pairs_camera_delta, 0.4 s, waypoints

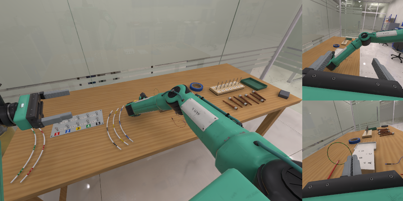R 48 -17 938, 78 -34 52, 62 50 -60, 3. L -282 9 452, 89 -22 41, 45 62 -64, 110. Camera 651, 0 -79 -61

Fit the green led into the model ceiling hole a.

R: position x=+1 y=+3 z=+4 rotation rx=+0.4 ry=+0.1 rz=-1.9 grip=-3 | L: position x=+0 y=+0 z=+0 rotation rx=+0.1 ry=+0.0 rz=+0.0
